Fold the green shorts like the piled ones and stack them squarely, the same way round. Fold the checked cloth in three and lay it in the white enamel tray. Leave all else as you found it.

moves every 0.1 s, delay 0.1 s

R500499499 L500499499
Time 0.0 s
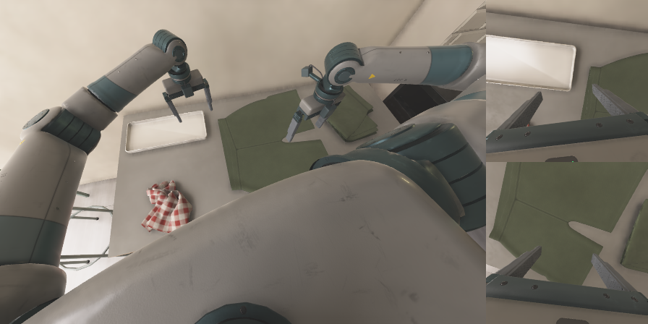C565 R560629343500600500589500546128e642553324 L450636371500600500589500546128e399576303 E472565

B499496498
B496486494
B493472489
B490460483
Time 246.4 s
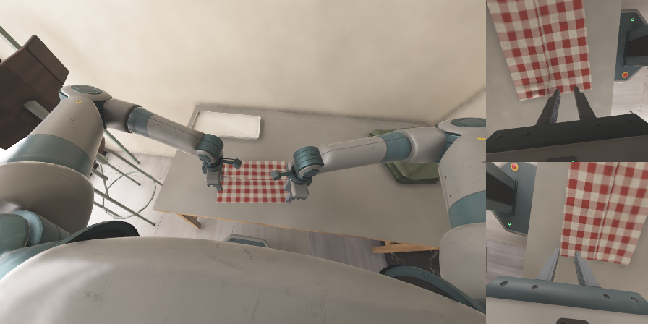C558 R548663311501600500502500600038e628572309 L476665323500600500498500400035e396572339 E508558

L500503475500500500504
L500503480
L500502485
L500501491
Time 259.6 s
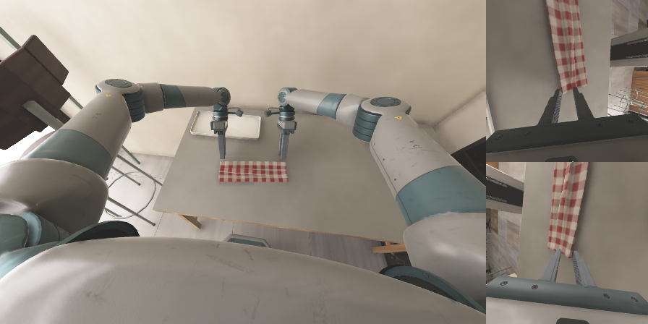C558 R548661359501584446500554584031e591573328 L477661358500584446500446416030e415572345 E508558

R500483501512501500500 L500483499512500499500
R500486500509501500500 L501486499509500500503
R500490499506500501500 L500490498506500500500
R500493499504500501503 L501492498504500500500
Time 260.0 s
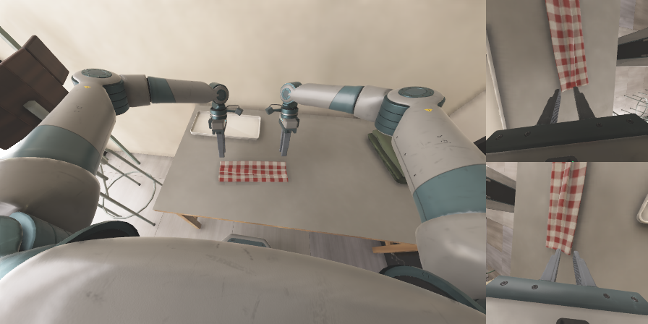C558 R548656360501591459500541591031e601565327 L477656359500591460500460409033e408565345 E508558

hold
R500497499
L500499499
hold
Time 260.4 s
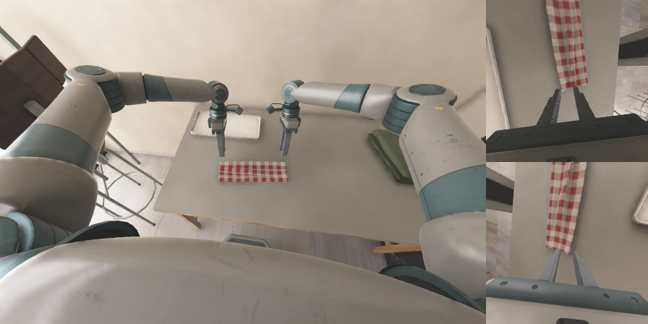C558 R548654360500593462500538593034e603564326 L477654358500593463499463407033e406563345 E508558

hold
hold
L500499499
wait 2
R501500495502500500500 L500500496502500500500
R501502491505500500505 L500501493504500500503
R502503485508500500500 L500503488508500500500
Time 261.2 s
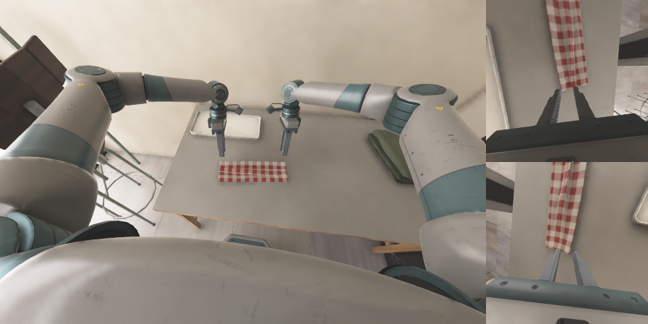C558 R548654360500593463500537593034e603564326 L477654358500593463500463407033e406564344 E508558

R502504481510500500504 L500504485510500500500
R502506479512500500500 L500506483512500501500
R502507479513500500504 L500507483513500501503
R501509480513500500500e522497488 L500508483513500500500
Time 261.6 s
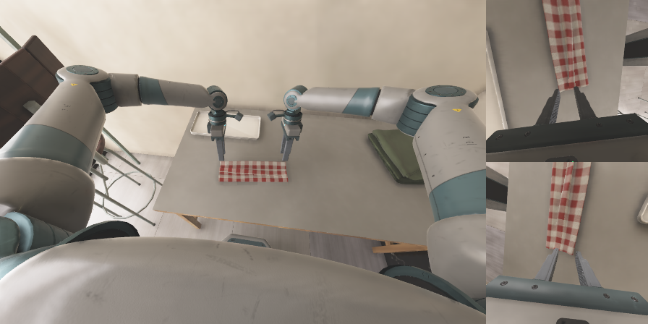C558 R549656355501596473500527596043e611562322 L477656354500596473500473404036e402563343 E508558

R501510480513500500500 L500509484513500500500
R500512480512500500500 L500511485512500500500e496502498
R500512481511500500500 L501512486511500500500
R500513484509500501500 L501513488509500499500
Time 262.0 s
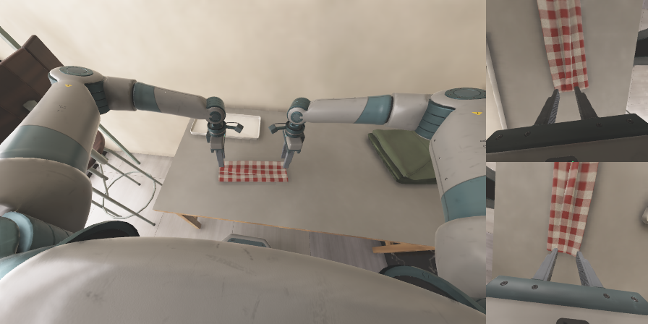C558 R549660348501599490500510599047e619562318 L477660349499599489500489401039e399563342 E508558

R500512488508500501503 L500512490508500499500
R500510491506500500500 L499510492506500500500
R499507494504500500500 L500507494505500500500
R499504496
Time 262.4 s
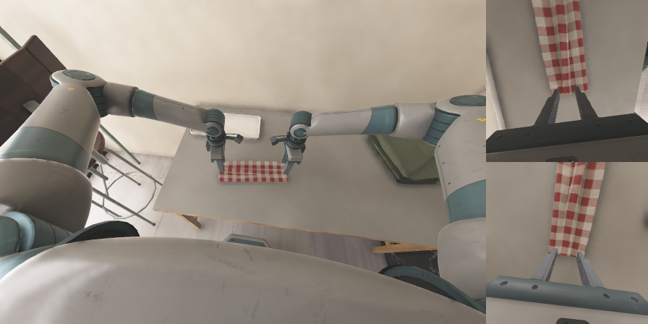C558 R549664344500600499500501600050e622564316 L477664346500600498500498400039e398565341 E508558

hold
L500500499
hold
hold
hold
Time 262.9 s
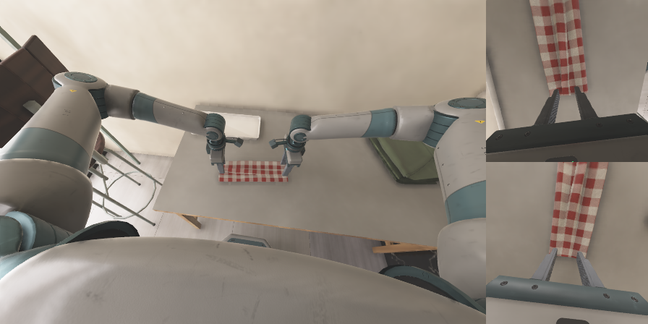C558 R549665343500600500500500600050e622565315 L477665345500600500500500400039e398566341 E508558

R500501498 L500502499
R500503498500500500496 L500504500499500500497
R500507497 L500507500
R500509497 L500510500
R500511498 L500511499
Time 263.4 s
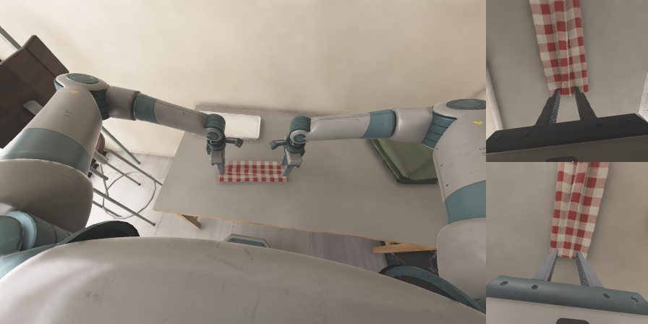C558 R549666343500600499500501600046e622565315 L477666346500600499500499400036e398566341 E508558

R500511499 L500512499
R500510499 L500510499
R500508499 L500508499
hold
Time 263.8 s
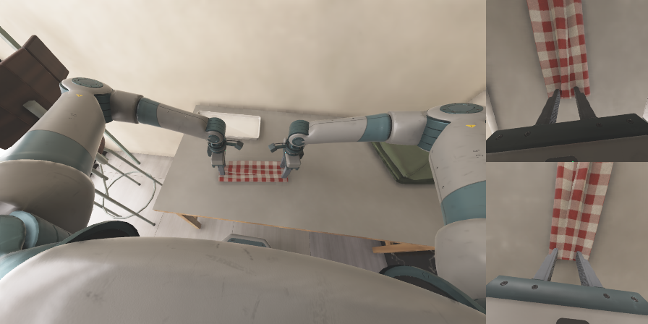C558 R549670343500600499500501600046e621568315 L477671346500600499500499400036e399569341 E508558

R500502499
L500500499
hold
hold
R500499499499500501500 L500499499499500500500
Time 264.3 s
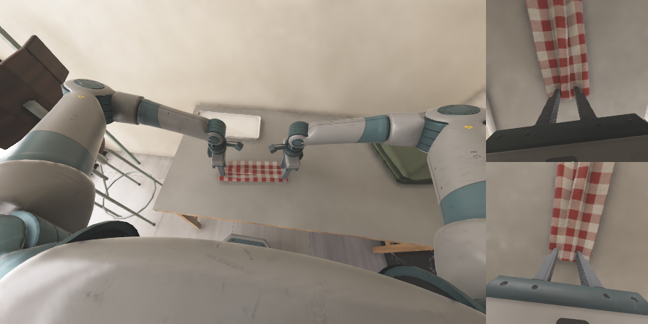C558 R549671343500600499500501600046e621569315 L477671346500600499500499400036e399570341 E508558

R499500500 L500500499499500499500
R500501500
R500501500499500500500 L500501500
R500501499 L500501500
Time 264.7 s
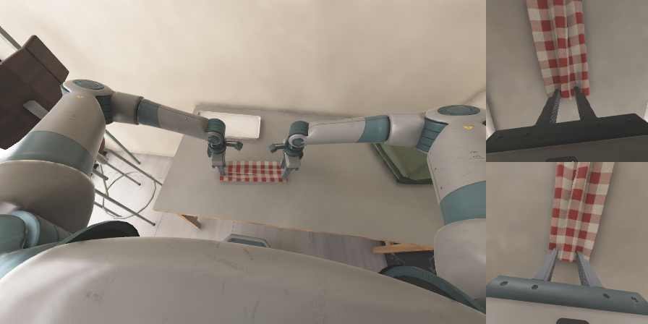C558 R549672343499600498500502600046e621569315 L477671346500600498500498400036e399570341 E508558

L500501499
R500501499 L500501499
hold
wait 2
R500500499500500500495 L500501499500500500496
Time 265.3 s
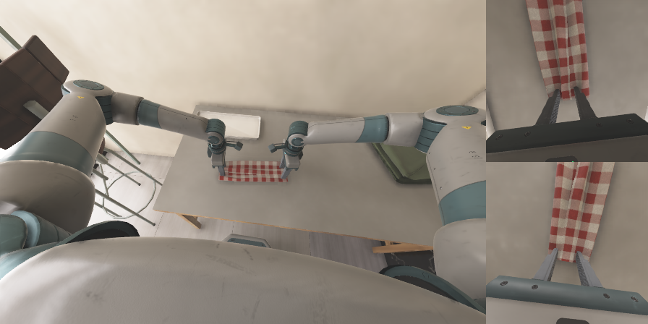C558 R549672343500600498500502600046e621569315 L477672346501600498500498400036e399570341 E508558

R500500498 L500501498
R500500497500500500495 L500501497500500500496
R500500496 L500500496
R500500495501500500496 L500500496500500500496
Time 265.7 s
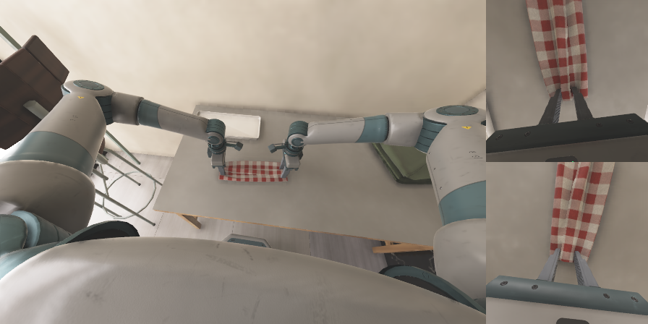C558 R549672343500600498500502600036e621569315 L477672346500600498500498400028e399570341 E508558

R500501495 L500501496
R500501495500500500495 L500501496500500500496
R500501495 L500500496
R500500495500500500496 L500500496500500500496
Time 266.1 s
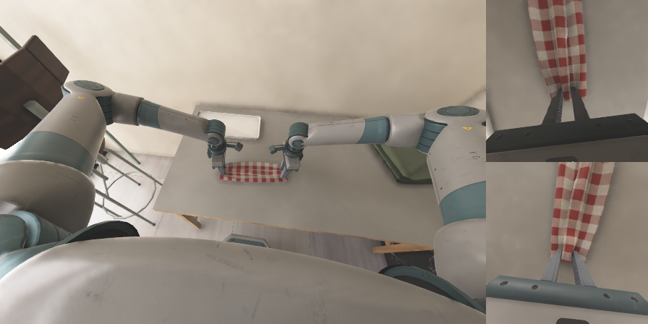C558 R549672342500600498500502600028e621570315 L477672345500600498500498400020e399571341 E508558

R500500495 L500501496
R501501496 L500501496
hold
hold
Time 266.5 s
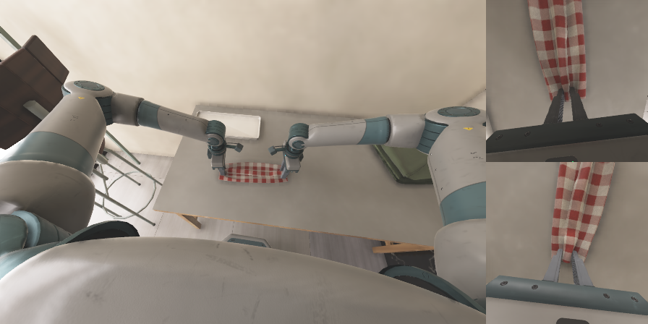C558 R549672341500600498500502600024e622570315 L477672344500600498500498400017e399571341 E508558

R500501498 L499500498
hold
hold
L500501499
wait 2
R501500499502500500500 L499500500503500500500
R501500500505500500500 L499500500505500500500
R501499500507500500500 L499499500508500501500
